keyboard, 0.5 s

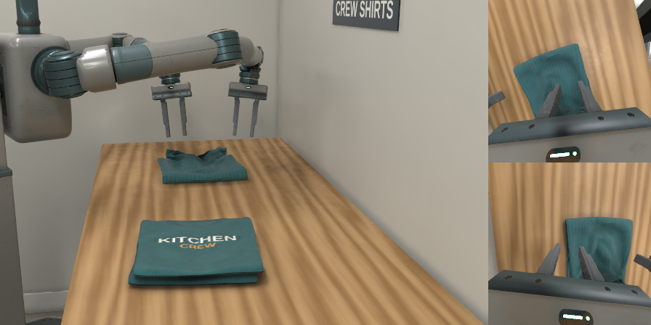R -1 422 1992, -10 97 -21, -99 -11 -1, 46. L -227 423 1990, 11 97 -21, -99 11 -1, 44. Base. Camera 564, 0 26 97, 100 0 0

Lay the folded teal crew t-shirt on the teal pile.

R> d1 s3 L> d1 r1 s3 B 0 0 -0.1
